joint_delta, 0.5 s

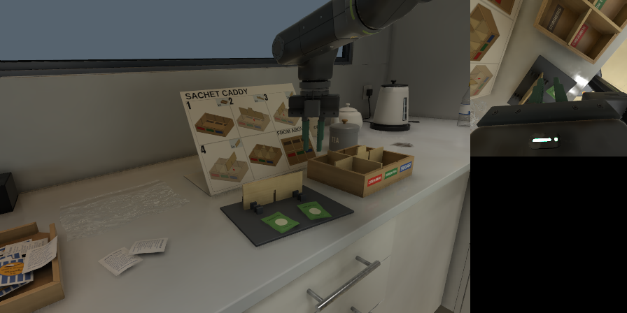R joints 40 29 71 0 80 46, 410 -378 1029, 0 -1 -100, -100 -8 0, 20. Torso joints 385. Base. Camera 286 269 1203, 44 -85 -29, -89 -45 -5

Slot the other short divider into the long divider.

R401492505503502890500
